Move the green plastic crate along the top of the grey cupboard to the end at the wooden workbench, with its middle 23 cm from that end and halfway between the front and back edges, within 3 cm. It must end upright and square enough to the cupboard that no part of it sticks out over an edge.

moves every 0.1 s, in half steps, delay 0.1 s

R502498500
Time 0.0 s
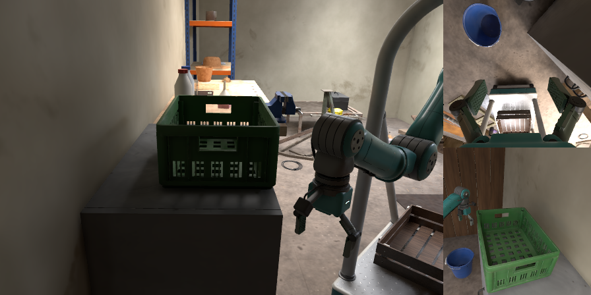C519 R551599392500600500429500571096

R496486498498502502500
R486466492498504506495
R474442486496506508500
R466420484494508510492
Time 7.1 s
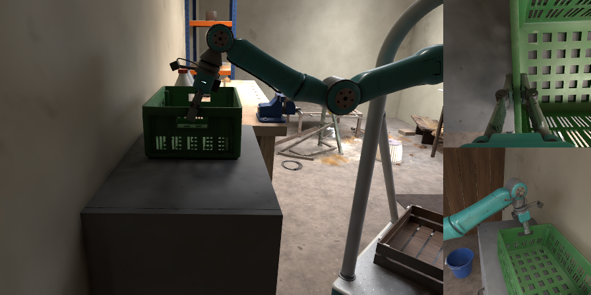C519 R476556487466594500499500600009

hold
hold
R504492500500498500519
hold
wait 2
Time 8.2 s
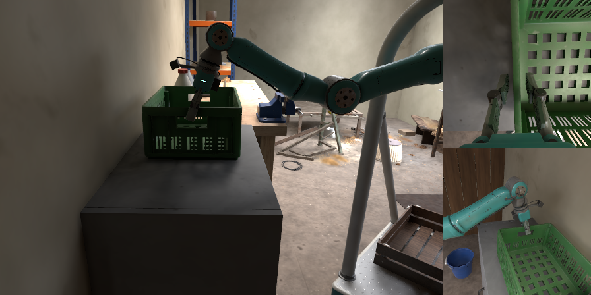C519 R476555487466594500498500600028

R504472500
R504450500500500500540
R508430500500500500540
R512420500500500500523
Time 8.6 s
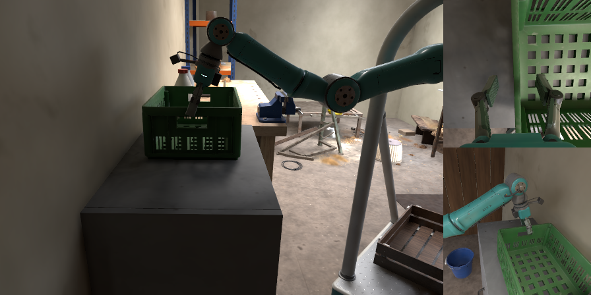C519 R476550487466594500498500600073

R516418500
R520424502
R524434502
R526448502
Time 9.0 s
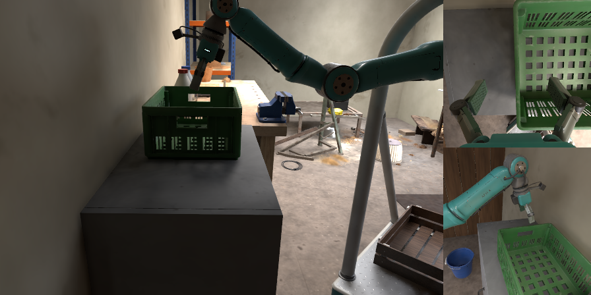C519 R479533487465594500498500600096

R524458500
R518472500
R510486500
hold
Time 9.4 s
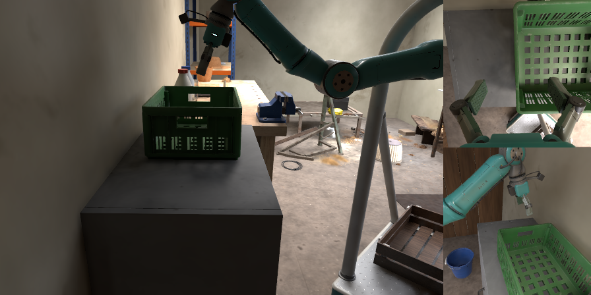C519 R483524488465594500498500600096

hold
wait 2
R504500502
R504500504
hold
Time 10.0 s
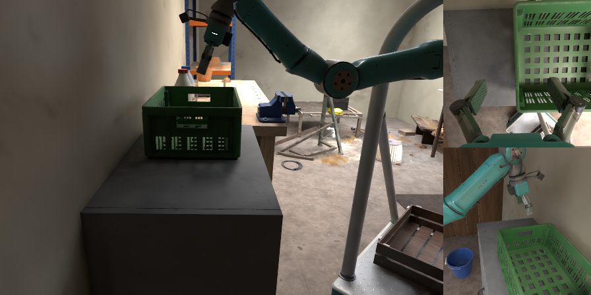C519 R483524488466594500498500600096

hold
hold
hold
hold
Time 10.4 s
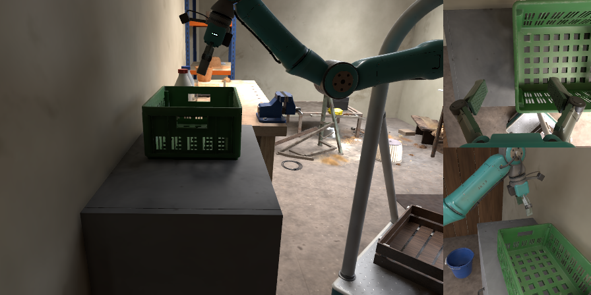C519 R483525488466594500498500600096

hold
hold
hold
hold
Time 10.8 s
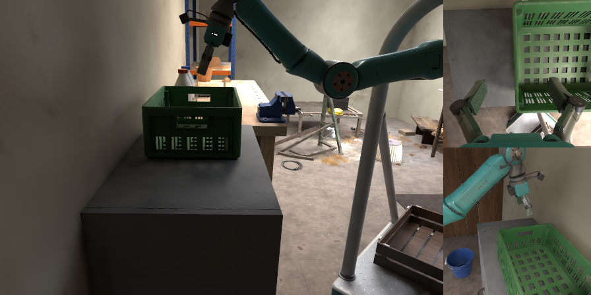C519 R483525488466594500498500600096

done
